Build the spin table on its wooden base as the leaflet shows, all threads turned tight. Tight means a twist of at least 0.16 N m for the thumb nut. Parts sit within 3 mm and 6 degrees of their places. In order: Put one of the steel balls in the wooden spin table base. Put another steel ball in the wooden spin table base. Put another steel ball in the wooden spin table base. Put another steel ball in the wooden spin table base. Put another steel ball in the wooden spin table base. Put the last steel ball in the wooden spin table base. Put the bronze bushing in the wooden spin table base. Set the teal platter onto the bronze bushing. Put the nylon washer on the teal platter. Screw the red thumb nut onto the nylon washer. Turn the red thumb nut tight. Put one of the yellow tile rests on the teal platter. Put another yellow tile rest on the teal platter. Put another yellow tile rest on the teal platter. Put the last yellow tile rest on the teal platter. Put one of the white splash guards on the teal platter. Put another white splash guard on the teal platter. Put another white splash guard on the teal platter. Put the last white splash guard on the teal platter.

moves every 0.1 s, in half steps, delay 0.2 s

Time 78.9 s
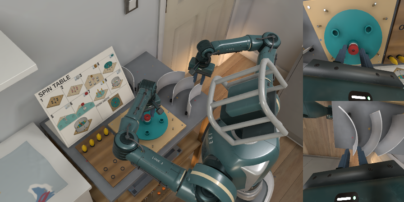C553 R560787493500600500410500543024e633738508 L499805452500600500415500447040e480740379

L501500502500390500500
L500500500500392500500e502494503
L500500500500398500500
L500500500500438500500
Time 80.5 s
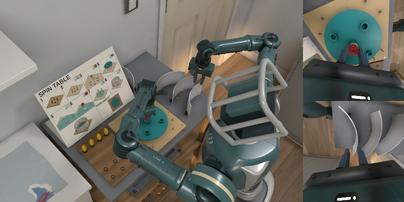C553 R560787493500600500410500543024e633738508 L499805452501600500517500401030e481738380

L500500500500608500500e498506497
L500500500500610500500
L500500500500610500500
L500500500500610500500e499502498
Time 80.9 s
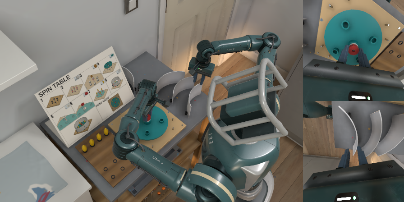C553 R560787493500600500410500543024e633738508 L499805452500600500440500420030e480739379

L500500500499610498500
L500500500499608498500
L500500500500610500500e498506497
L500500500500610500500
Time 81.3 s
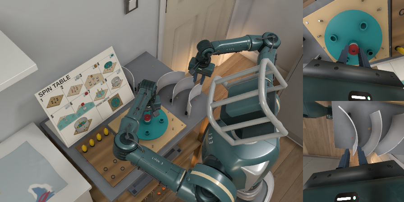C553 R560787493500600500410500543024e633738508 L499805452500600500400500492030e480741379

L500500500499610498500
L500500500499610498500e500502500
L500500500500608500500
L500500500500608500500
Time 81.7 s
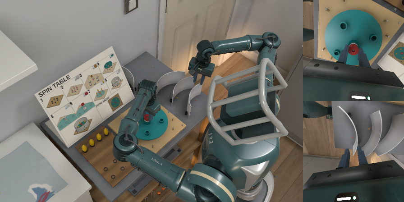C553 R560787493500600500410500543024e633738509 L499805452500600500427500569030e480743379

L500500500499610498500e500504500
L500500500500610500500
L500500500500610500500
L500500500500608500500e500500500
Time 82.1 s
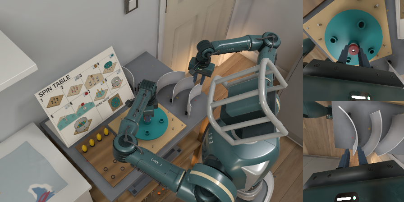C553 R560787493500600500410500543024e633738508 L499805452501600501502499600030e479743379

L500500500500610500500
L500500500500610500500
L500500500500610500500
L500500500500602500500e501496502
